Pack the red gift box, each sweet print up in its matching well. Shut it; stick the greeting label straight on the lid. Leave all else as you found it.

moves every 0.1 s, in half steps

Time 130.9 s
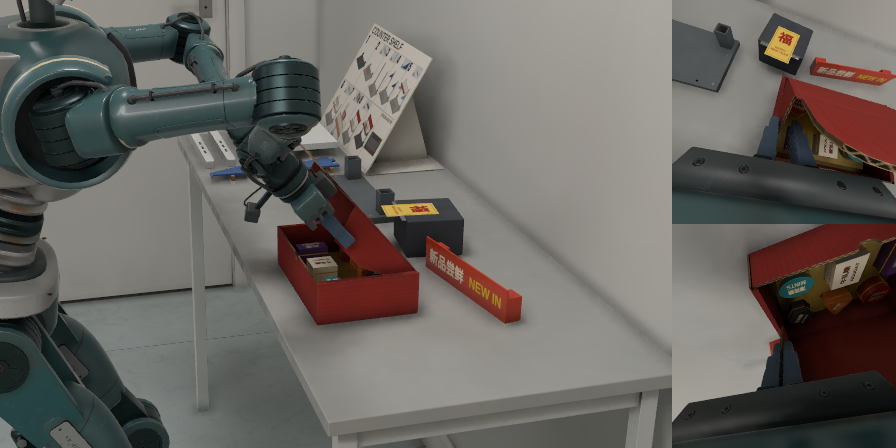C521 R502667675563576519476495597002e480588600 L483665731563575518531497405016e423609790

L481476494500500500514
L478470497
L474462502
Re503500505 L470446522e467464525
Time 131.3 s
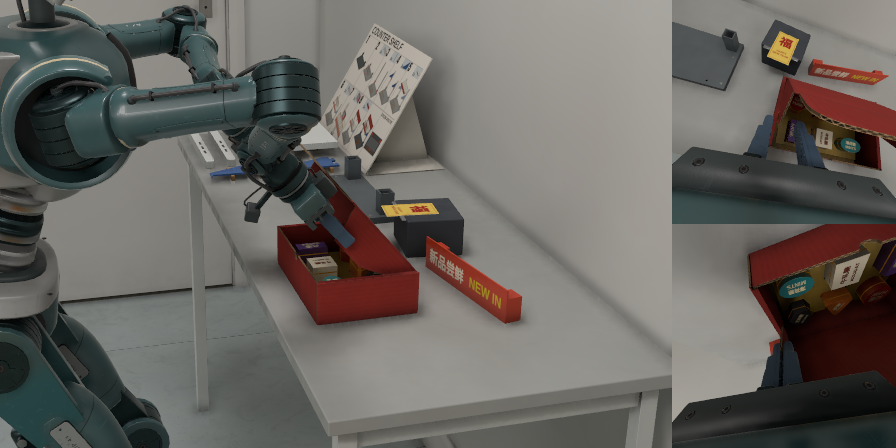C521 R502667675563576519476495597002e480588600 L478657730563575518531497405030e422606791

L472434542498502499500e442460538
Re501496511 L498438552501516490500e415470551
R502502501498502499500 L529454555502530480500
L548468547505540472500
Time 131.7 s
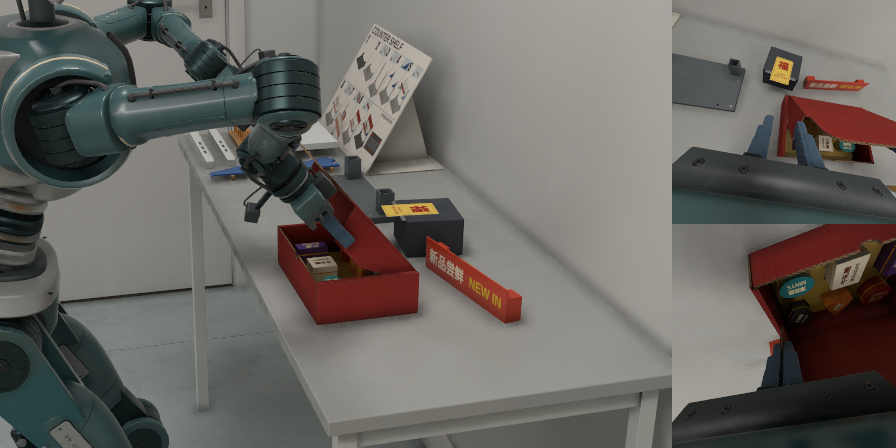C521 R502667675563576519476496597002e480587601 L479645742573568508516495401030e405600801

L552480533506544468500
L553486525506548466500
L550490520505548466500
L546492519505546466500
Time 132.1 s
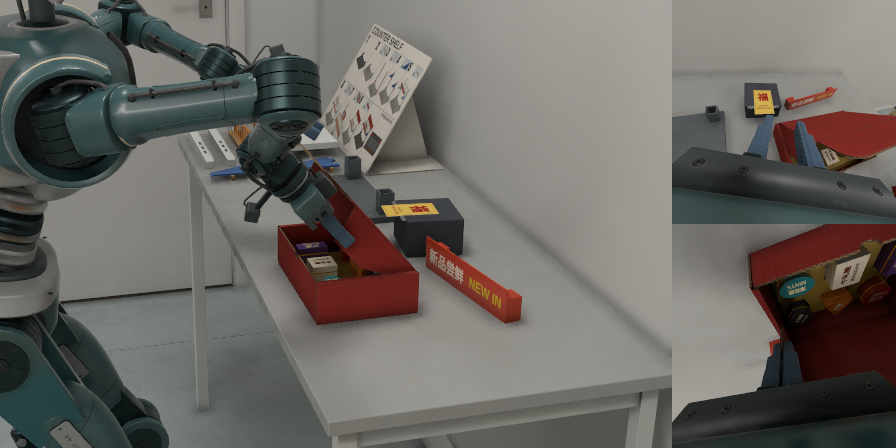C521 R502667675563576519476496597002e480587601 L490642747586548483480501402030e389604806

L543494518504546468500
L538498518504548468500
L529498522505548466500
L509498526505548466500
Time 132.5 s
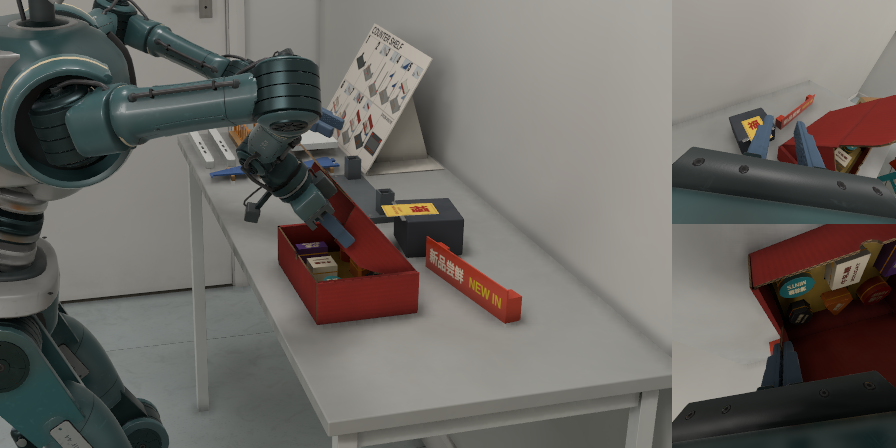C521 R502667675563576519476496597002e480587601 L498641752584528454449514415030e385604806

L486502525505548466500e497494501
Re501502503 L464504516504546468500e491512501
L450508505504546468500
L446504491504548468500
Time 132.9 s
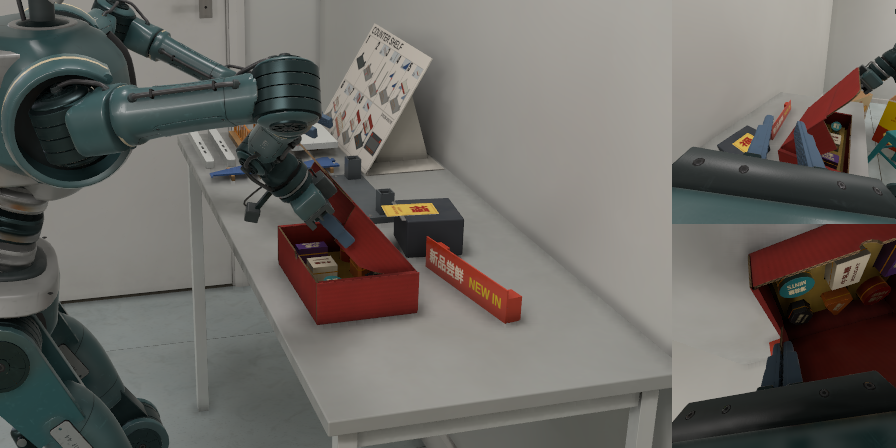C521 R502667675563576519476496597002e480587601 L489642755568512428429533438030e384605806

L444506478506548468500
L454504460504548468500
L467502445504546468500
L481500441505540472500
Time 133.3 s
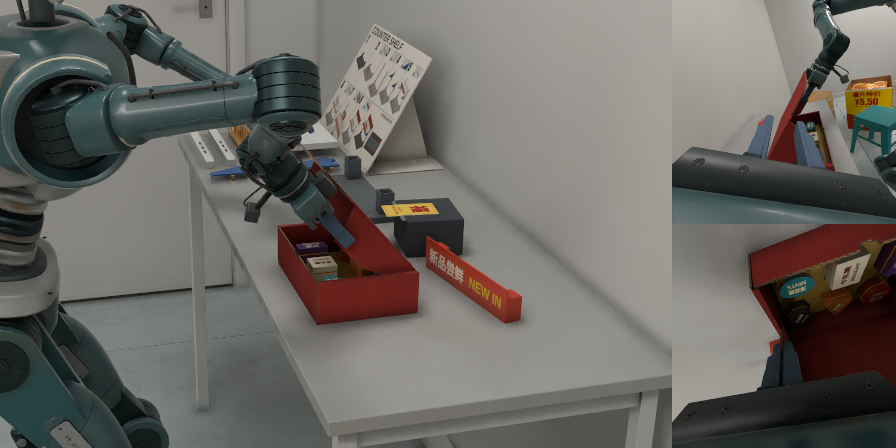C521 R502667675563576519476496597002e480587601 L480643746541502409422553466030e390608805

L491500443503534476500
L501502450501524484500
L504502459501512492500
L505500477501504498500
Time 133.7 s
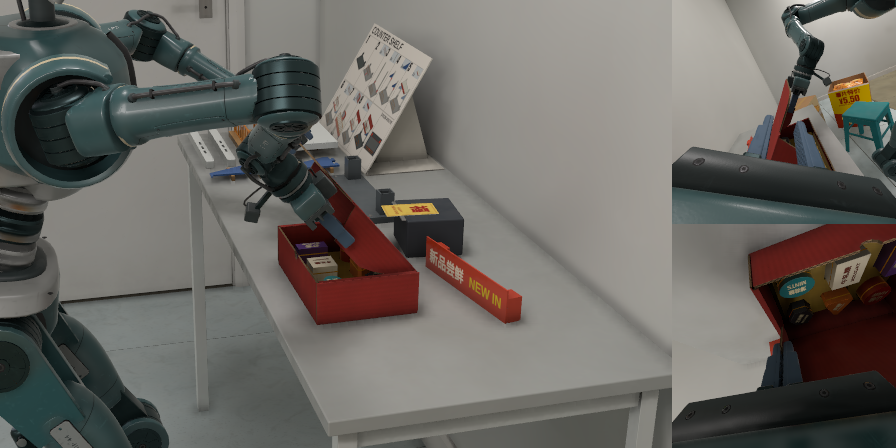C521 R502667675563576519476496597002e480587601 L480643736527500404424562479030e400610803

hold
L502500501
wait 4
L501502503
hold
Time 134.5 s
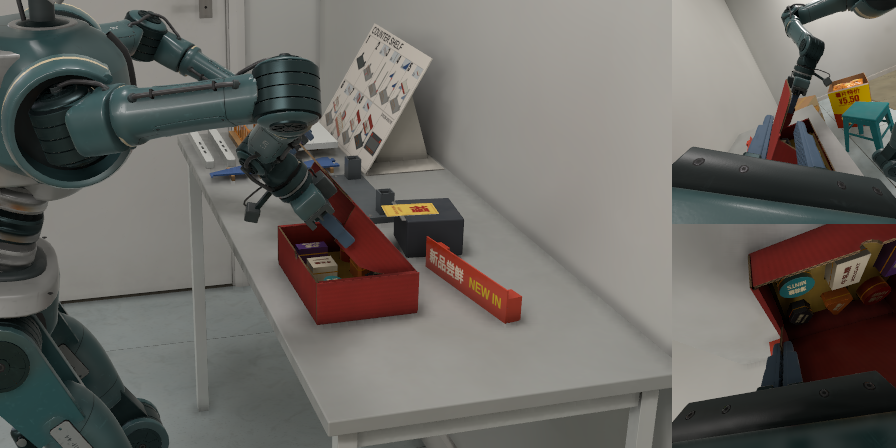C521 R502667675563576519476496597002e480587601 L481643736527500404424562479030e400610802

hold
hold
L502498488
L503498476
L506498468501498498500e509494497
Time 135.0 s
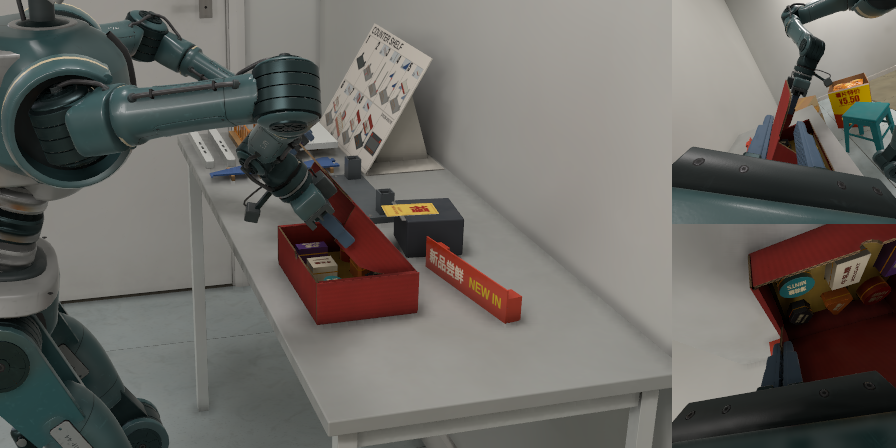C521 R502667675563576519476496597002e480587601 L481643734527500404424562479030e401610802

L508498467
L508498467
L507500473500500500470
L504500487
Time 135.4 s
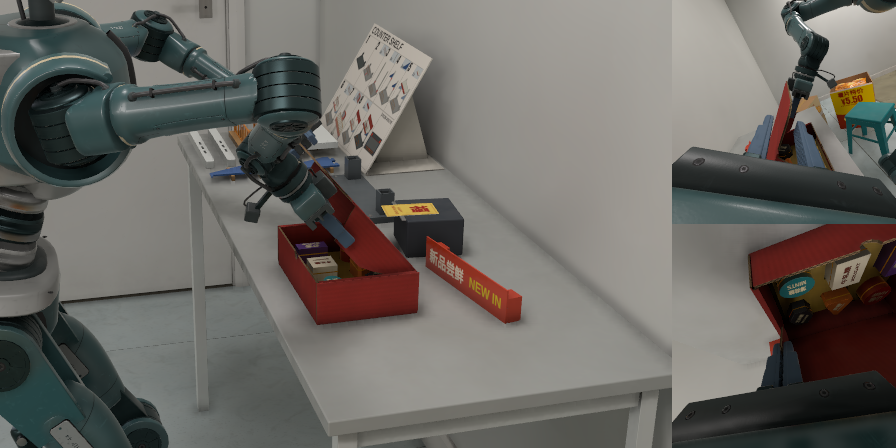C521 R502667675563576519476496597002e480587601 L483643726528500404425562478030e404610801

L501500496
hold
hold
hold
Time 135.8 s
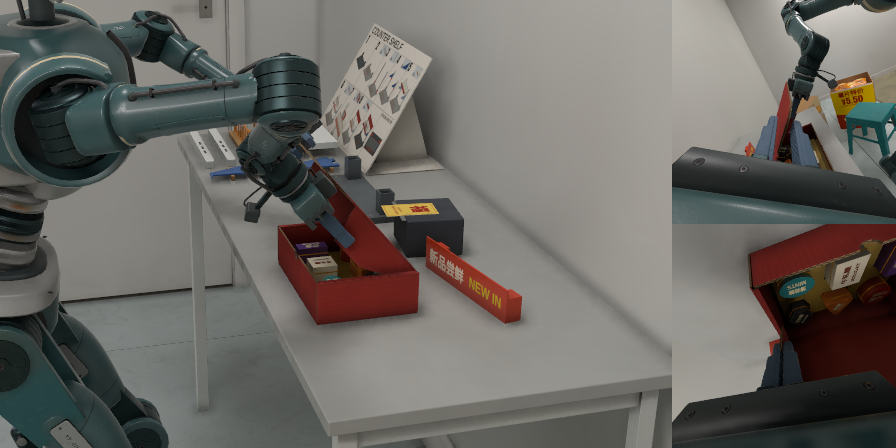C521 R502667675563576519476496597002e480587601 L483643726528500404425562478015e404610801

hold
hold
R502502501498502499514
hold
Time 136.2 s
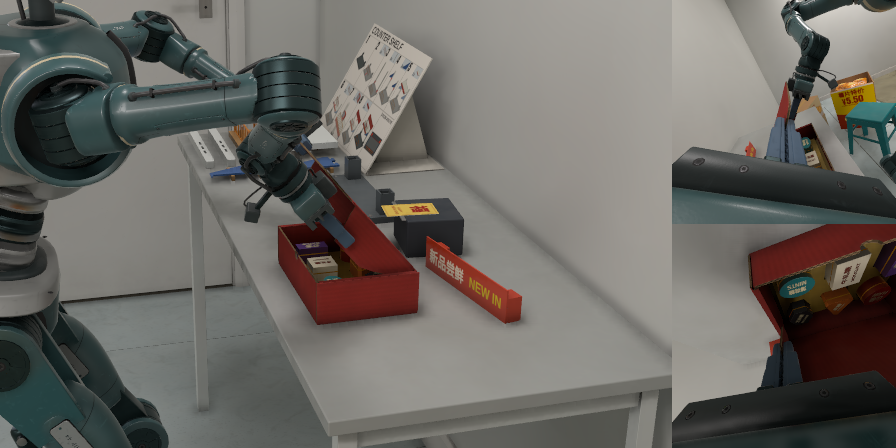C521 R502667675563576518476496597002e480587601 L483643726528500404425563478002e404610801

hold
R500500500
R498498499
R487486496
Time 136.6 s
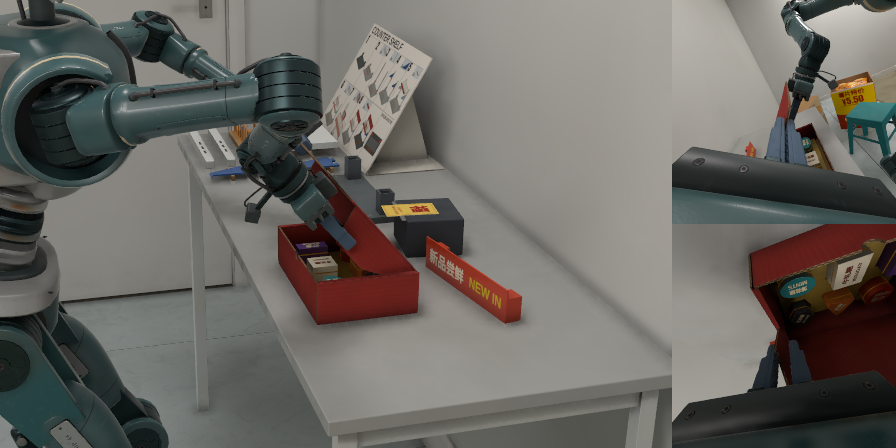C521 R502668675563576517477497597016e480587602 L483643726528500404425563478002e404610801

R477470495
R471464493
R471466493500498500500
R473466493497494501500e488470486
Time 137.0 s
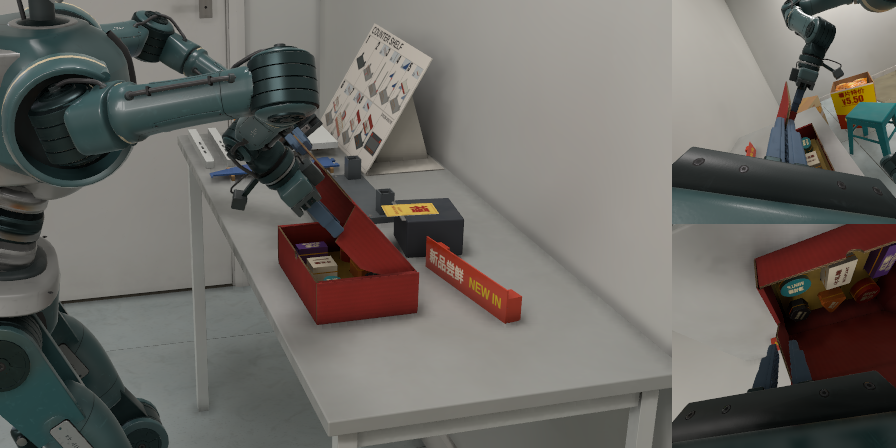C521 R497662674563575518477497597016e478583599 L483643726528500404425563478002e404610801

R473460493495488503500e482462484 L500502500
R467448492489476507500e472454470 L498504499502502494500
R461436490484466510540e462446454 L494508498505502485500
R459424489482458511540e449440448 L490512497508500475500
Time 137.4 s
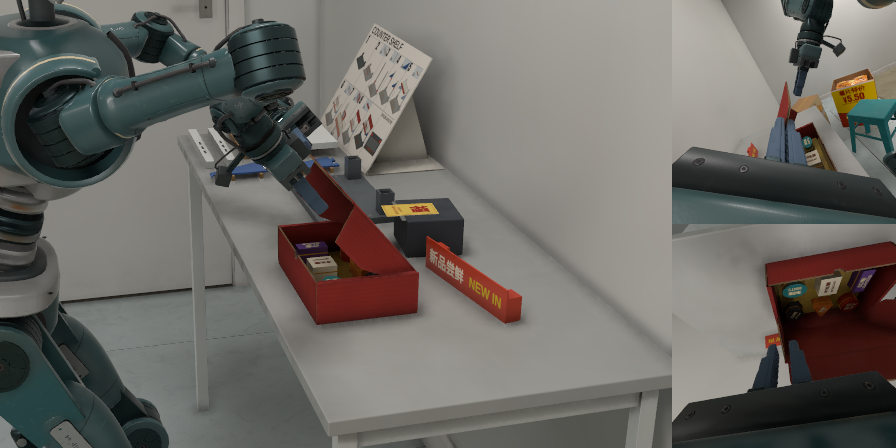C521 R489650671557579522461503592018e473574593 L482643726528500404429567479002e403611801

R462420494479450512540 L487516496511500466500
R468418502477448514540 L485520495512500456500
R478422510476448516540 L483524495514500448500
R486426523476446516540 L483526495516500444500
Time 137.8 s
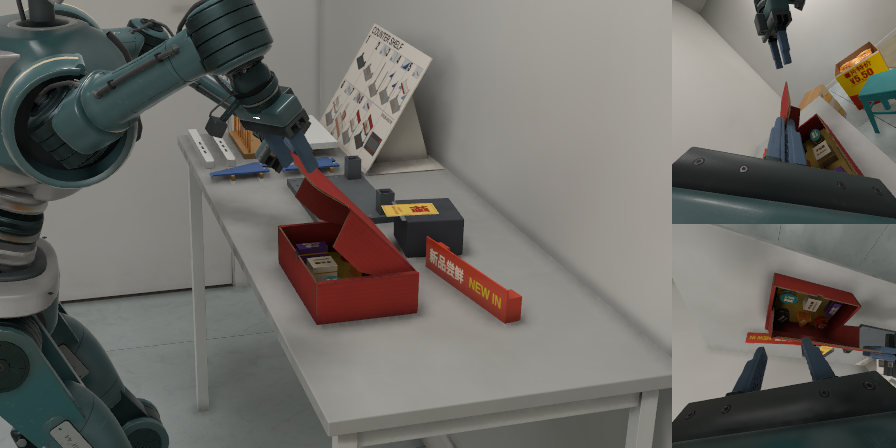C521 R482632671540588526430511570054e463564584 L479647725528500404452587486002e400615802

R495434534477446514536 L487526496516500444500
R506446548477446514500 L489526496516500444500e496514499
R515458557476448516500 L490526497516500444500e496514499
R524474564477448514500 L490526497516500444500
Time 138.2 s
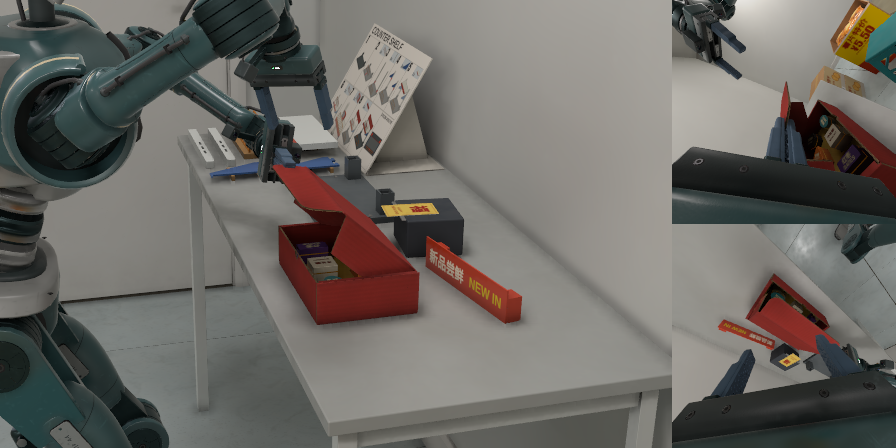C521 R483619681520596521407512535089e466561594 L476652724528500404491600497002e399619802

R526490569477448514500 L492526498516500444500
R530512572477448514500 L494526498516500444500
R530532570479448512500 L496526499516500442500
R524554552482454511500 L498526499516500444500
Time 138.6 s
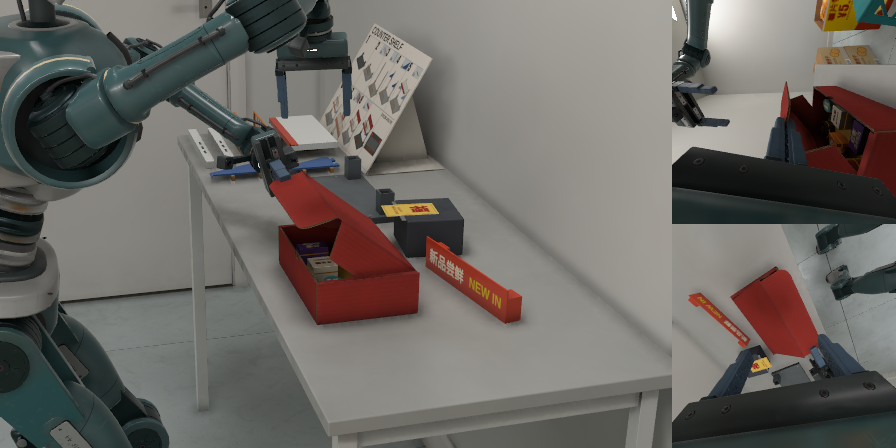C521 R488620695506599510400506500090e473565617 L475657723528500404526596508002e397624801

R514568534485462508500e519536567 L498524499515500446500
R509564518490474505500 L500522500513500452500
R505548506495484503500 L502518501511500459500
R500526500497492501500 L502512501510500469500
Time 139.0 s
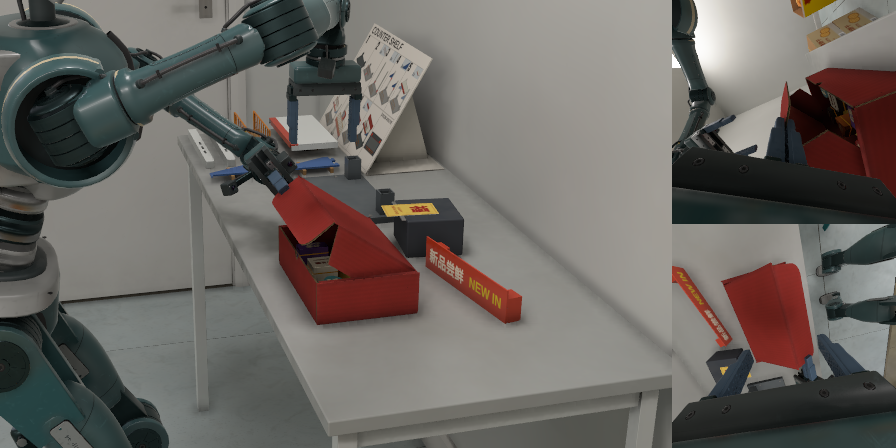C521 R491633701498600500403498475090e477572627 L475663723528500404559579517002e397629799

L500508500507500479500
R500500500 L500504500504500489500
L500502500
hold
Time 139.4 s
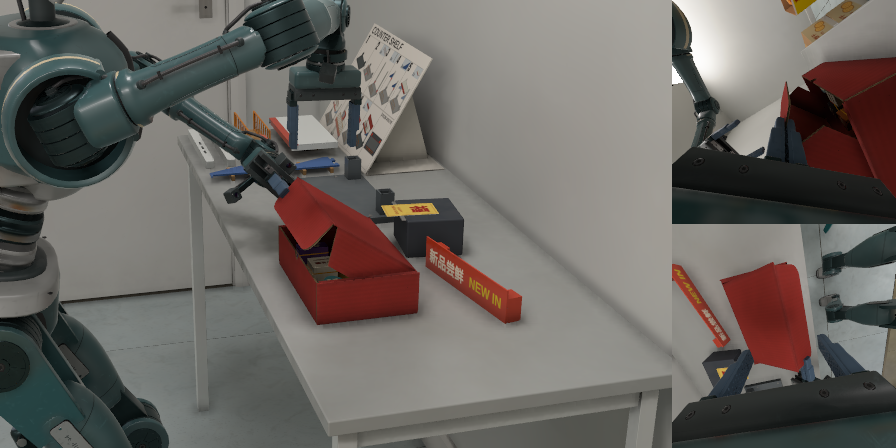C521 R491635701498600500404498473090e477573628 L475664723528500404569570520002e397630799

hold
R500516500
R500536500
R498558499
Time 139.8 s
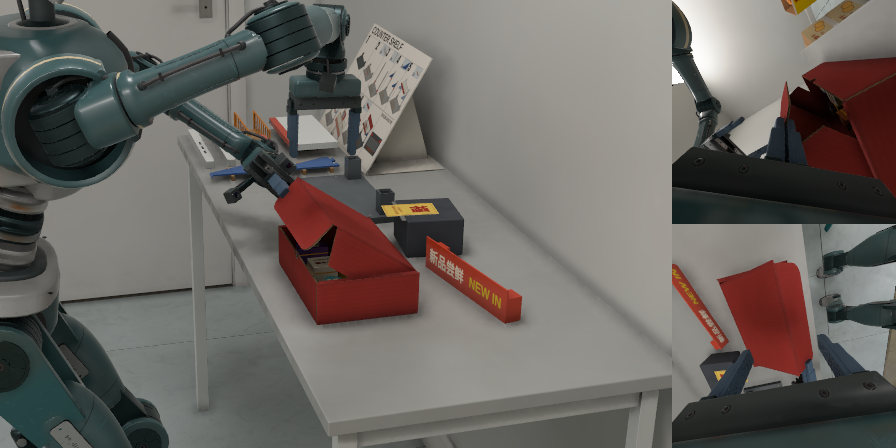C521 R491640701498600500404498473090e478575628 L475664723528500404568570520002e397630799

R498574499
R498582499
R498578499
R498566499
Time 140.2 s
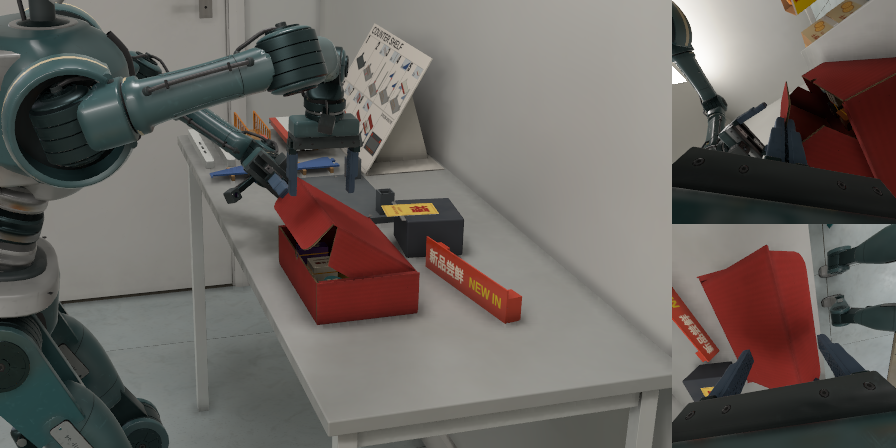C521 R490657701498600499404498473090e480583629 L475664723528500404568570520002e397630799

R498552499e503518509
R497542501
R500534500500500500485 L500500500501500498514
R503520499
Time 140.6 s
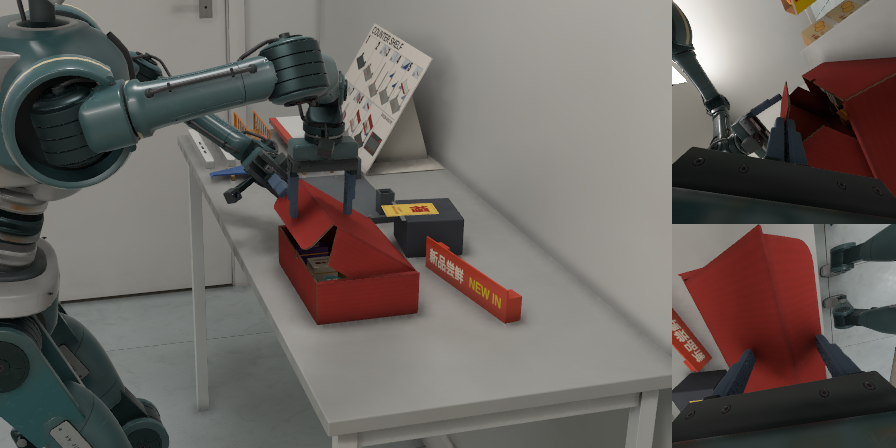C521 R490666701497600499404497473080e481587631 L475664723528500404569570520007e397630799

R500506500
hold
L499500504
L495500517
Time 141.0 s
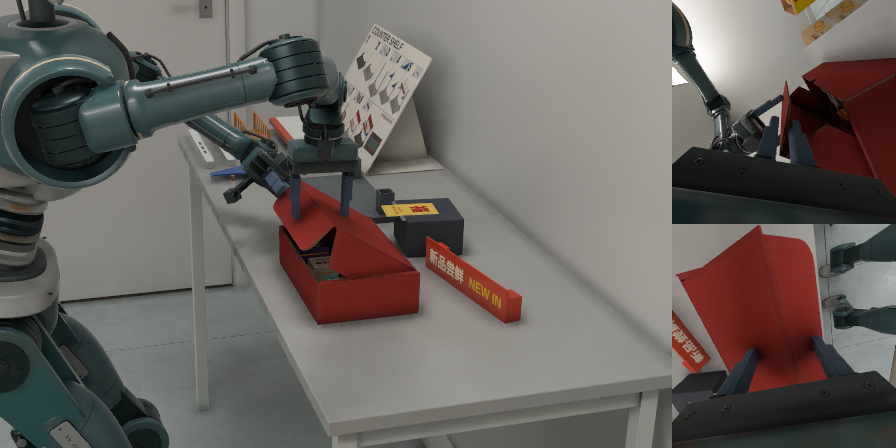C521 R490666701497600499404497473075e481587631 L475664724528500404569569520016e397630799

L492500531
L490500537e489488507
L489500541e489482509
L492500544501498504500e487486508
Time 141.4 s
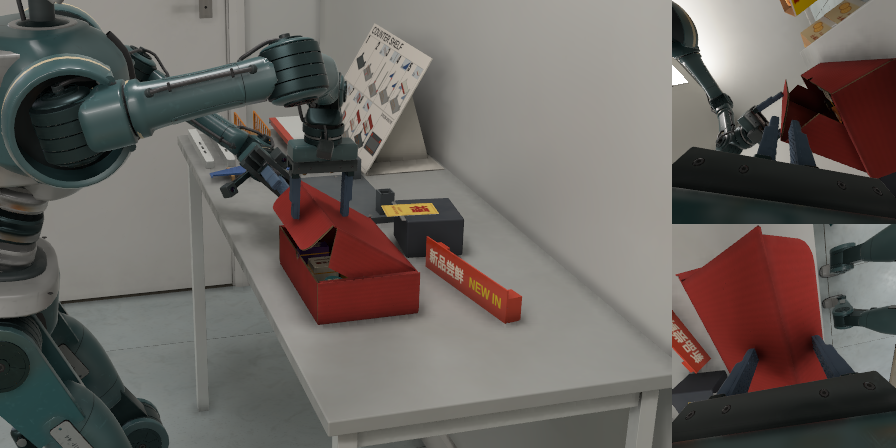C521 R490666701497600499404497473075e481587631 L473664731528500404569569520016e394627801

L496498551498494512500
L502494574497488522500
L511490598496480532500
L529484608495476542500
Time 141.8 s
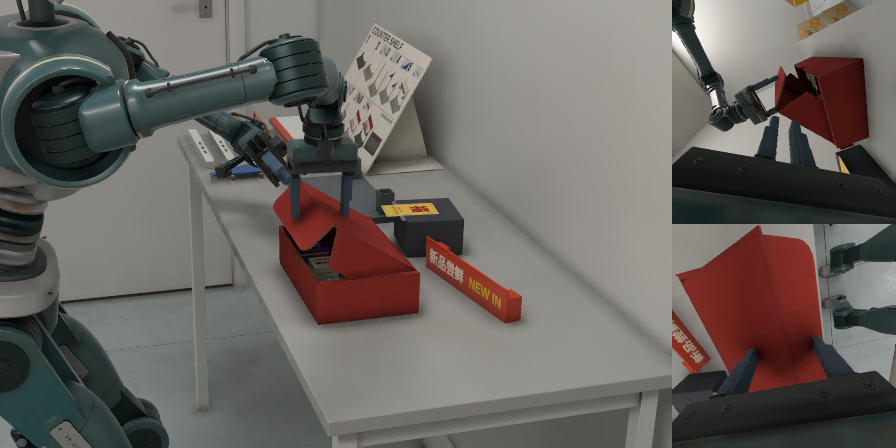C521 R490666701497600499404497473075e481587631 L473663747537503407555580525016e388623803

L546480607493472548500
L565476592493470548500
L581476576494470551500e527472500
L592476546494470551500e541470496
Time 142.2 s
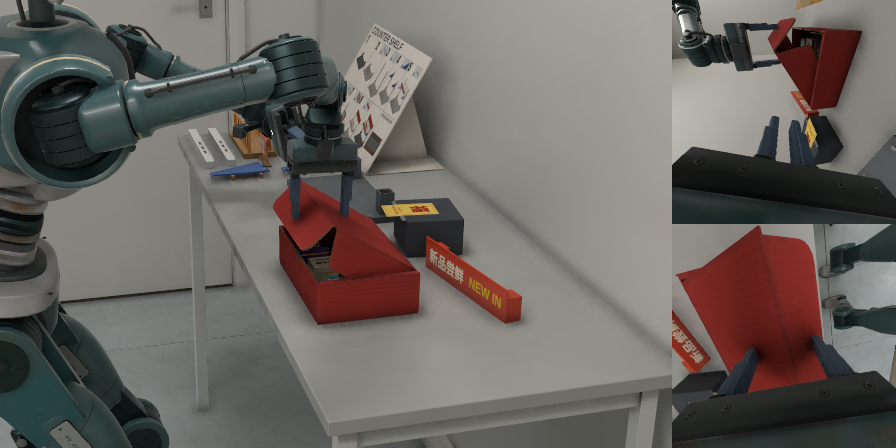C521 R490666701497600499404497473075e481587631 L488657769554517417512595527016e390618804

L597478524494468551500e549472492
L597480504494468553500e561468488
L595486486493470550500e567464481
L589494470493470550500e573460475
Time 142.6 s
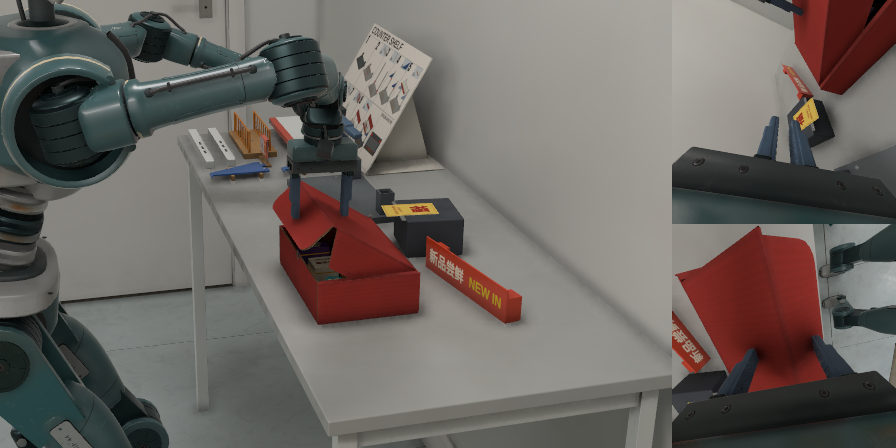C521 R489666701497600499404497473075e481587631 L509653769561535429470593519016e403611801

L583502455494468551500
L571512441494468551500
L559522426494468553500
L545532416494470553500
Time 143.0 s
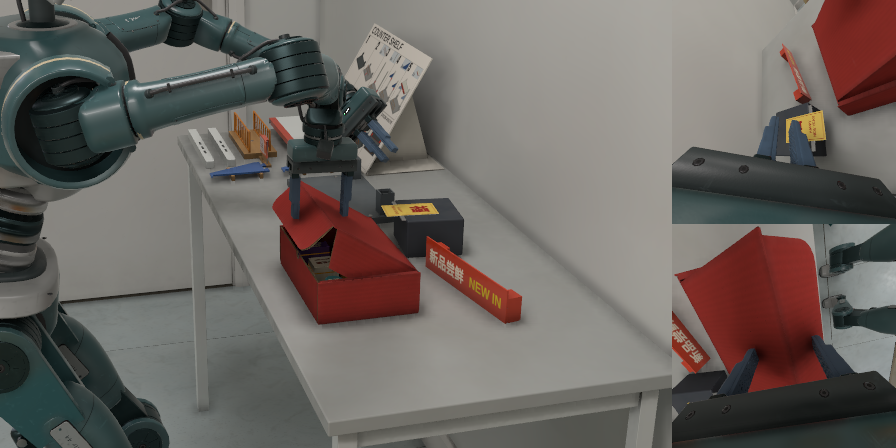C521 R489666701497600499404497473075e481587631 L524656755559555441434575504016e419600793

L533538408494470551500
L523546400494468551500e572464424
L514550397495468549500e566482422
L507552397494472544500e560502424
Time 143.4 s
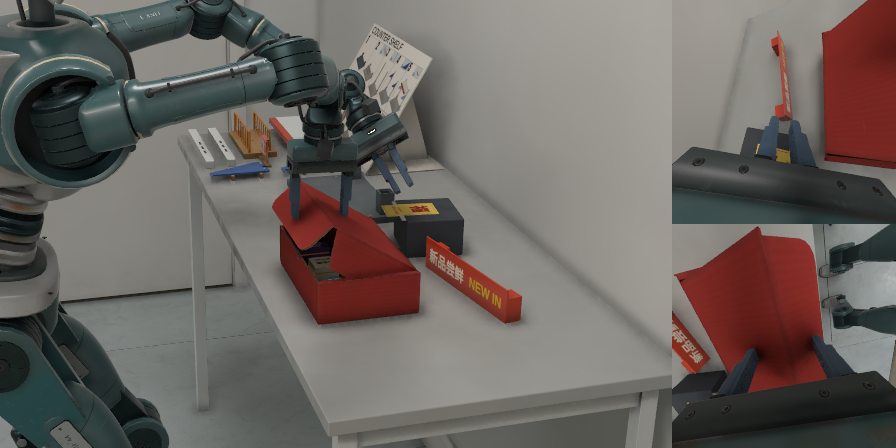C521 R489666701497600499404497473075e481587631 L528665736549571449414550486016e435593777

L505550405495478536500e549516432
L504542428497484524500e535522448
L502532454498492514500
L498518479498496506500
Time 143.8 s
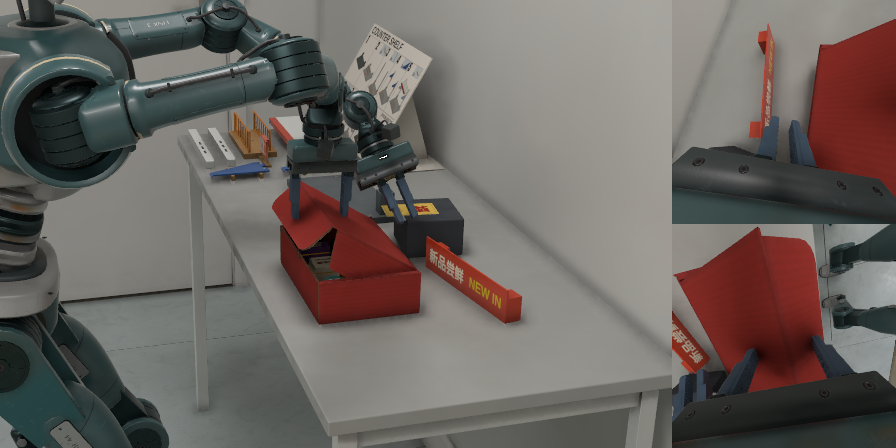C521 R489666701497600499404497473075e481587631 L529674719540578452408531474016e444597765

L500506494
hold
hold
L496514499
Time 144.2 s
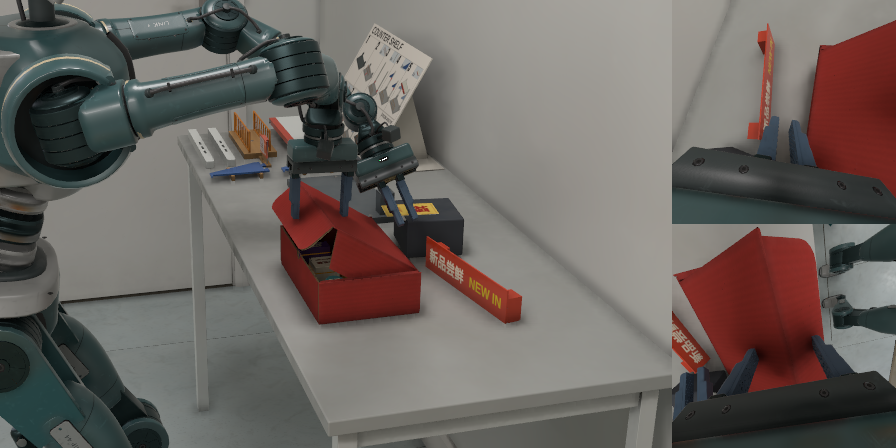C521 R489666701497600499404497473075e481587631 L529675719540578452409531474016e444597765

L494528498
L492534499500502500500
R506502500 L492532498
R514506502501500496500 L488524498
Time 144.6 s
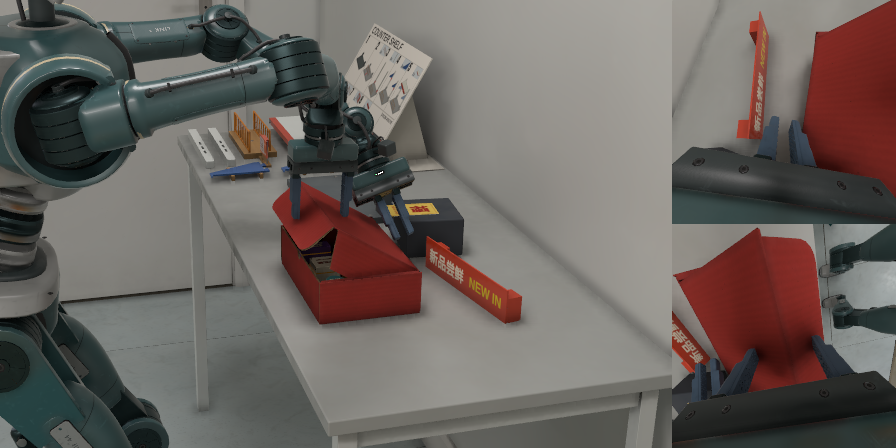C521 R490666701497600499404497473075e481587631 L527682718540578452408531475016e444601765

R520510504 L487514496
R523512505
R527516507500502500500 L492508498
R525518506499502502500
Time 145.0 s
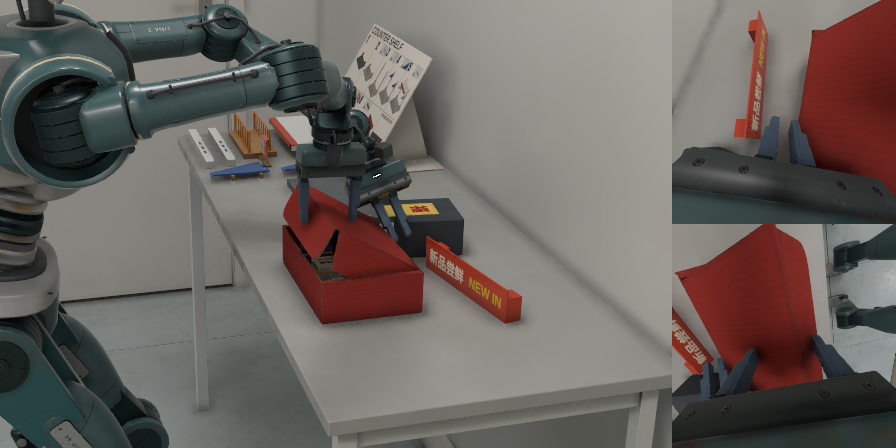C521 R494669702497600499404497473075e481589632 L527682718541577452409532474015e444601766

R522518505 L492508498499502504500
R516514503
R510508501501500498500
hold
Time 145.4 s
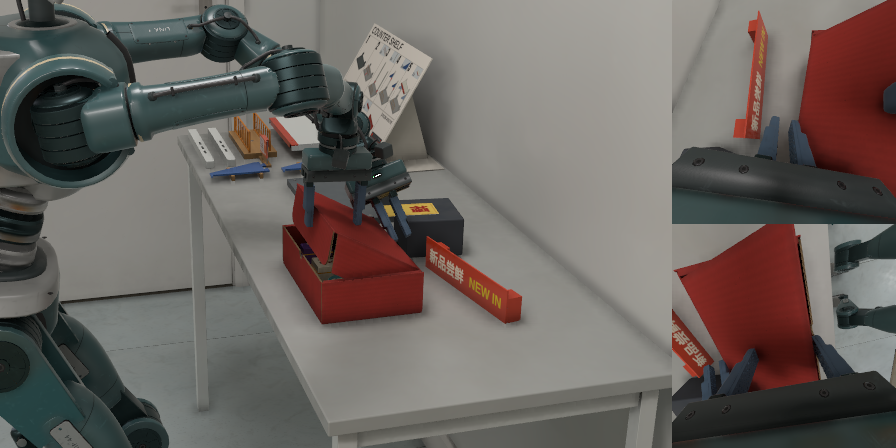C521 R495670703496600499404496473075e481592634 L527682718541577452409532474015e444601766

hold
R504508501503500490500
R500516500504500482500
R496522499506500475500
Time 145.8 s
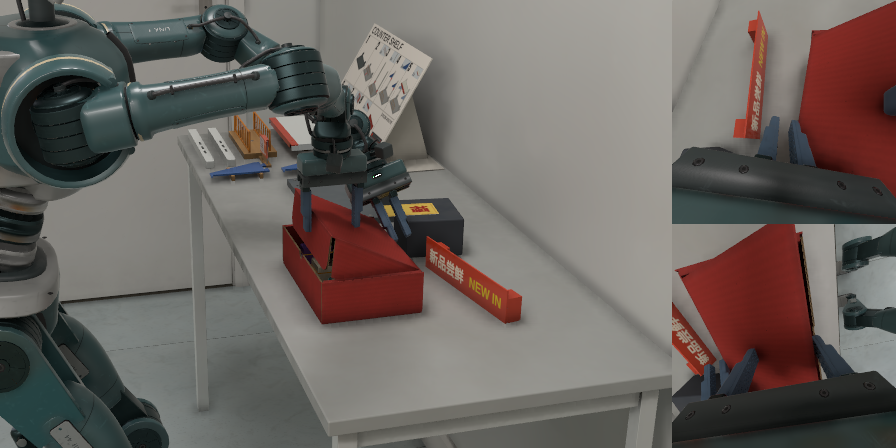C521 R495673703503600501404503473075e481591633 L527682718541577452409532474015e443601766

R494528498507500471500
R494524498508500473500
R496516499507500479500
R500508500504500487500
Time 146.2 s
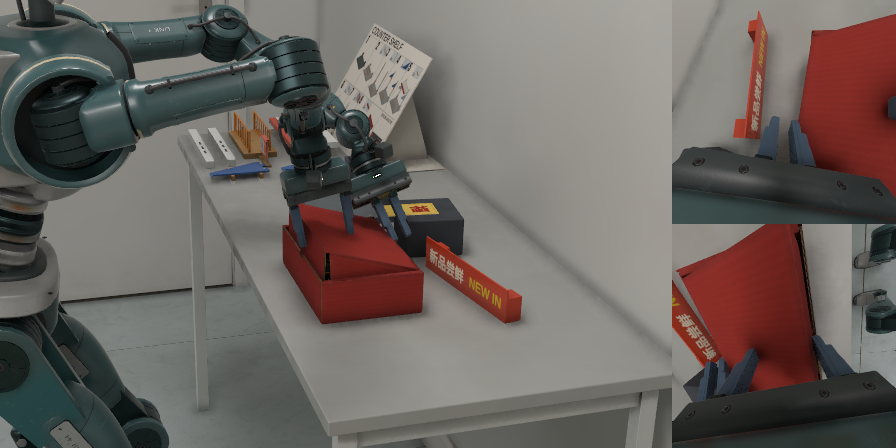C521 R492677702519598506406520473075e481588632 L527682718541577451409532474015e443601766

R500502500502500494500
R487496496499500502500
R473494492499500504500
R475508492502500494500
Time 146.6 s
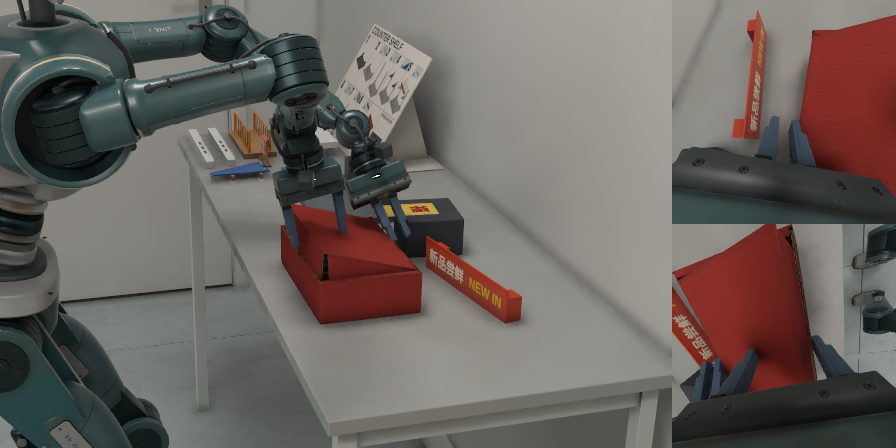C521 R489676701519598506406519473075e481587632 L526682718540577451409531474015e443601766

R483526495504502482500
R489536496505502478500e494496525
R494534498505500478500
R498532499507500479500
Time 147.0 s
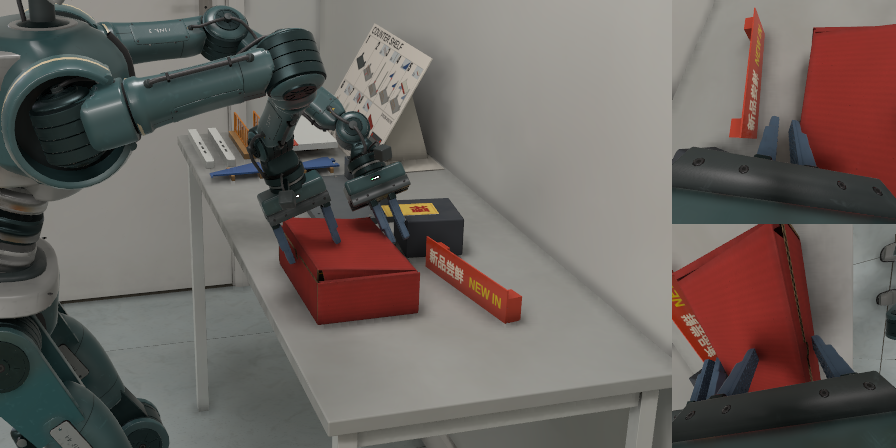C521 R487683700535593510411537474075e480586636 L526683718540578451408531474016e443602766

R498532499506500481500
R498530499503500484500
R500524500502500486500e503528509
R498514499502500492500e504522501
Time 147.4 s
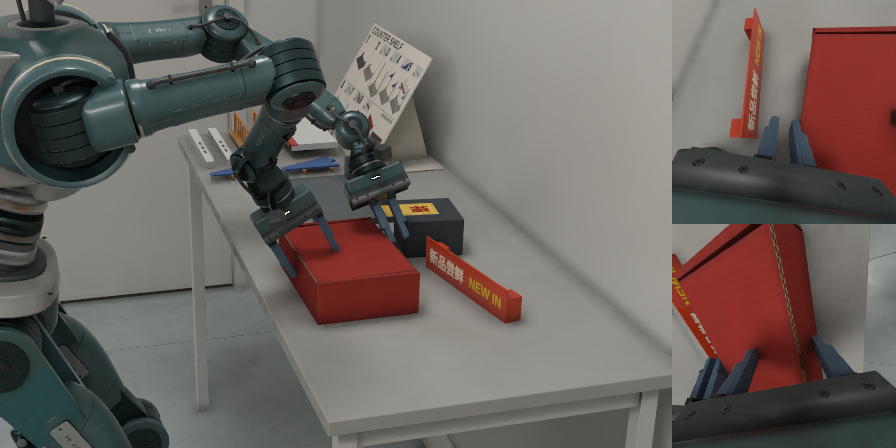C521 R488687701547587513416549476075e480590639 L526683718540578451408531475016e444602766

R498512499e502512501
Re503508499
hold
hold
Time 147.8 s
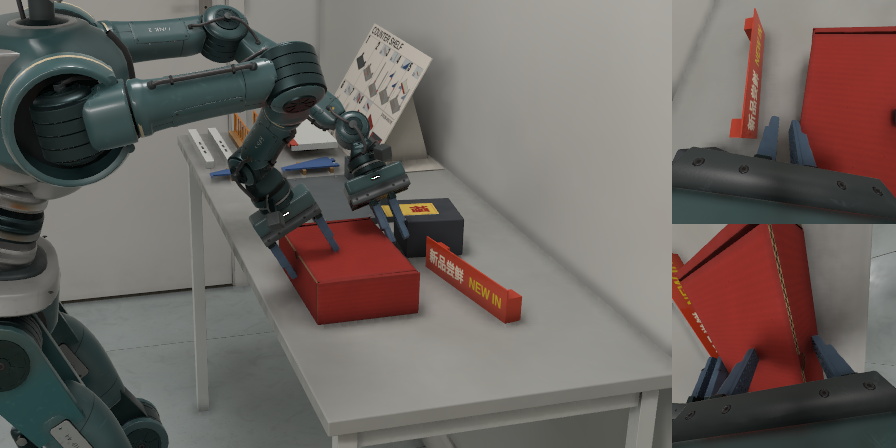C521 R488687701548587514417550477075e480591639 L526683718540578451408531474016e444601766

hold
R496496499 L506490502
R496480499 L510480503
R500468500 L511476504
R501462498 L511476506500498500518
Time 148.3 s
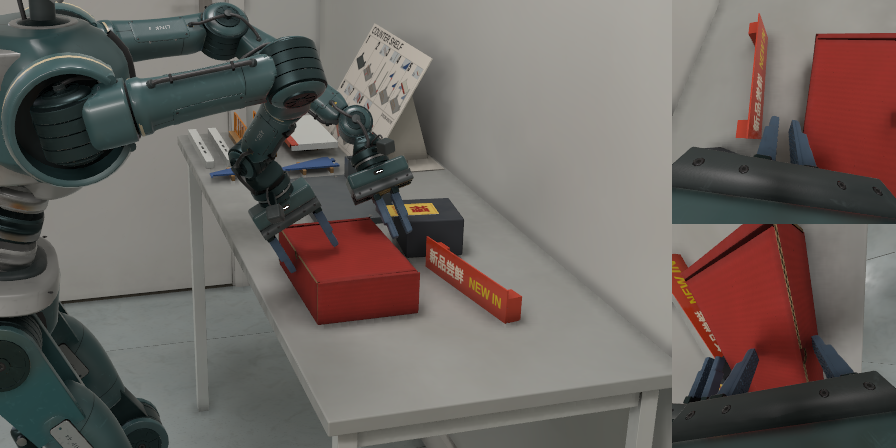C521 R487684700547587513416549476075e480588637 L527680718540578451408531475016e444600766

R496462492 L510482522497494501500
R491460482 L508488542493490502500
R491448463e492450460 L508490568484480503500
R495434444 L510490587477470507500
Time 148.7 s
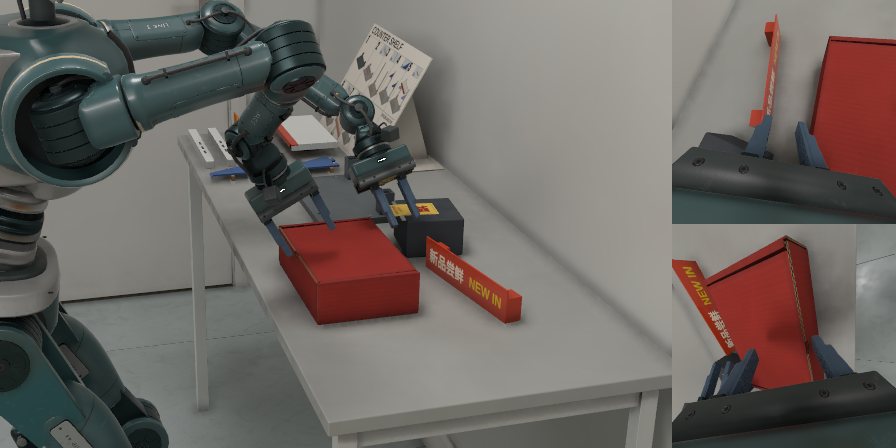C521 R486674696546588513416548476075e479580632 L529676727542576450410527465034e441600770

R498424426 L513490605472460510500
R501424416 L514490607468456509500
R509428406 L512490607465454510500
R516436402 L508492601465454510500
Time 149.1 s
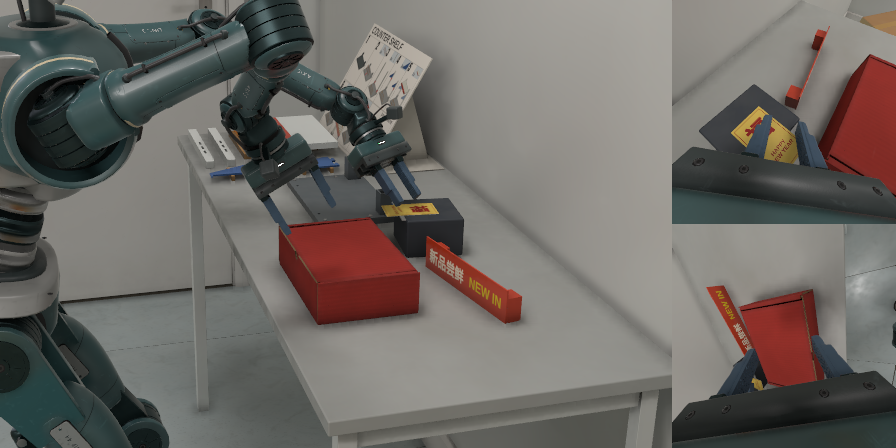C521 R486658678546588514416548476075e474568609 L532674750554567448425509434034e434606780

R526454399e465510359 L507492597467454511500
R536472394e464552348 L503494597467452511500
R541496389e456576354 L498498592467452511500
R541510389e444588367 L493500590465454510500
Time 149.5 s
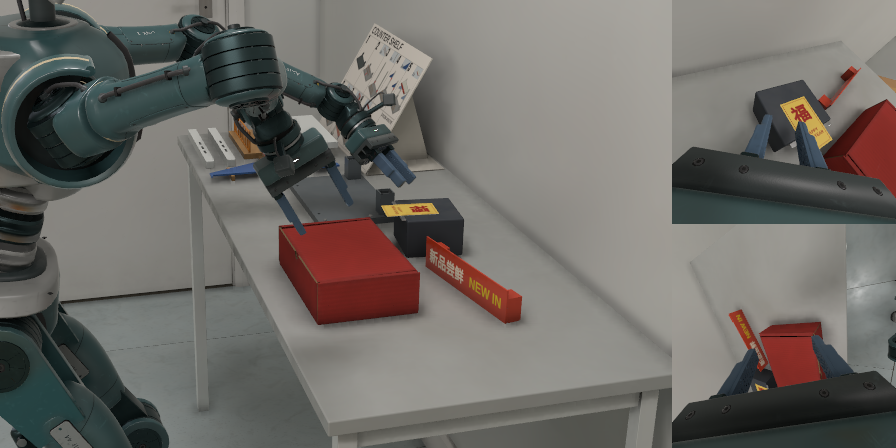C521 R494651656546588514416548476075e466577577 L532673771566559454454484413034e428610786

R539516389e429592379 L483502587465454510500
R537520388e420582401 L473506584467454511500
R531520395e419562424 L459510575467454511500
R527518408e424550440 L448516565467454511500
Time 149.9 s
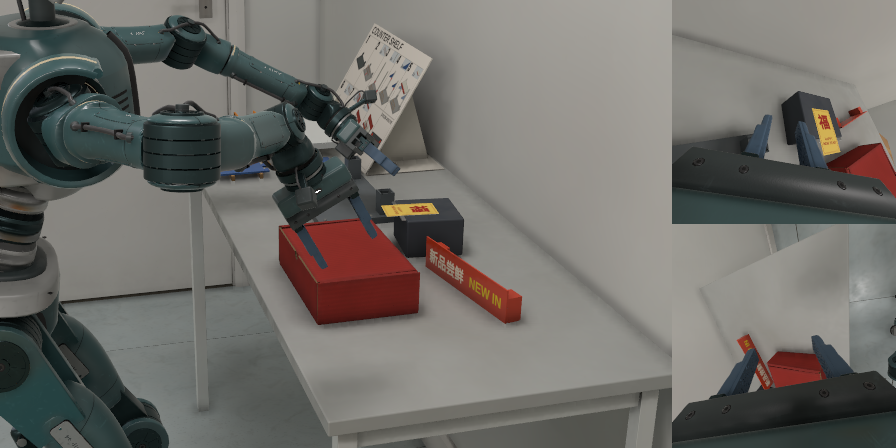C521 R502655632546588514416548476075e450594555 L526674789577553464487458410034e419611793

R522518429 L436520551465452510500
R518516455 L429522532467454511500
R511510478 L424524509467454511500
L425522487465454510500
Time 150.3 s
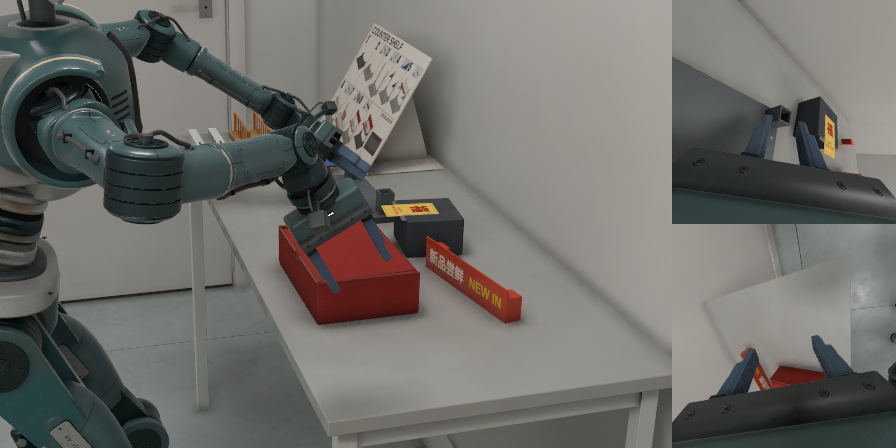C521 R506658621546588513416548476075e441599550 L511679796583552479521437425034e402610802

L440514456465454510500
L463506430467454511500
L489498415467454511500
L508490408467454511500
